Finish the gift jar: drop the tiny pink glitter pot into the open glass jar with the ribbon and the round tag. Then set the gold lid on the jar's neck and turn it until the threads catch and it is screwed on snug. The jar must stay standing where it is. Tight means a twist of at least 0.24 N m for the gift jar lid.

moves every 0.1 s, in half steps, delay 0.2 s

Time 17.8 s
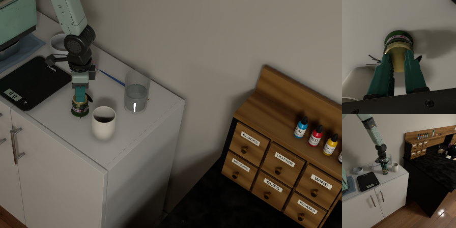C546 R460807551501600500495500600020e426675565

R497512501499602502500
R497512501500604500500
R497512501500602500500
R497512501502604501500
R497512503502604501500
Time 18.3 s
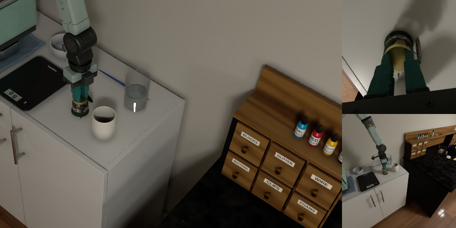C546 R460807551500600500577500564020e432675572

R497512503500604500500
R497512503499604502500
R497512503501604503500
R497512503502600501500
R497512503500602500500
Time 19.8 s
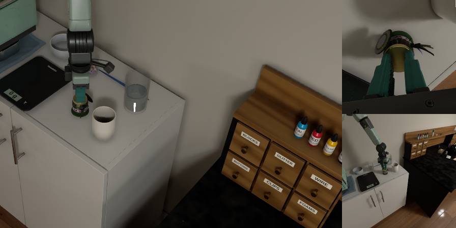C546 R460808551500600500516500401020e444679591

R497514503502500501500
R497514503502502501500
R497516503500510500500
R496518505500520500500
R496518505501526503500
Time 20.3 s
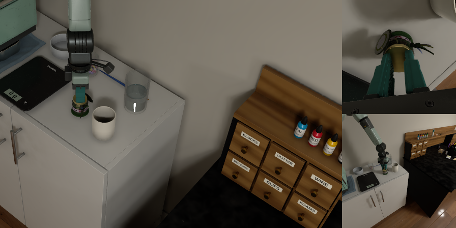C546 R460808551500600500513500401020e445679591

R496520505501532503500
R496522505502534501500
R494524504500534500500
R496524505499532502500
R495524507501530503500
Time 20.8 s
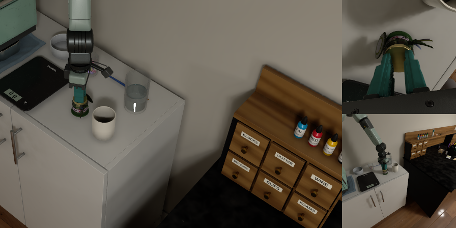C546 R460808550501600500488500401020e446680593

R495524507502524501500
R496524505502516501500
hold
hold
R499510504
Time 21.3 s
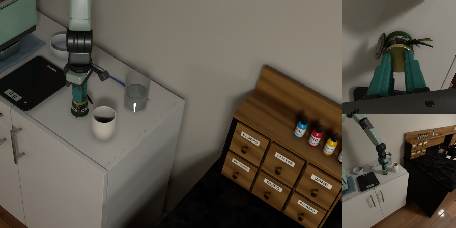C546 R459808551500600500469500405020e447681595

R499496502500502500513
R500472500500502500500
R501444498500502500540
R500418500500500500531
R500402500500500500540
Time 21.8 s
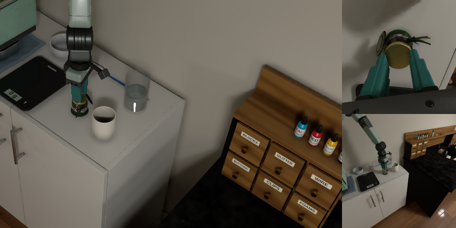C546 R459804551500600500468500405040e446680596

R500412500502500501533
R500436500
R500468500
hold
hold
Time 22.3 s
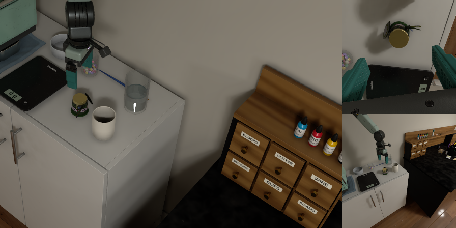C546 R459783551500600500468500405094e439667604

hold
R500500500
hold
hold
hold
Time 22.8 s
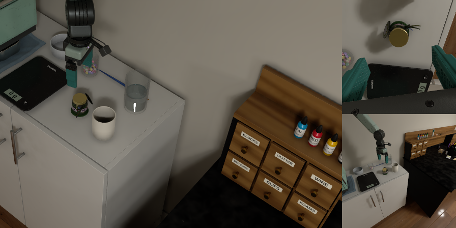C546 R459783551500600500468500405094e439667605

hold
hold
hold
hold
hold
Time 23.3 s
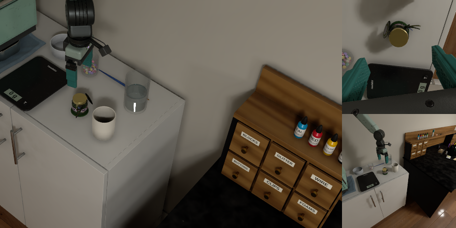C546 R459783551500600500468500405094e439667605

done
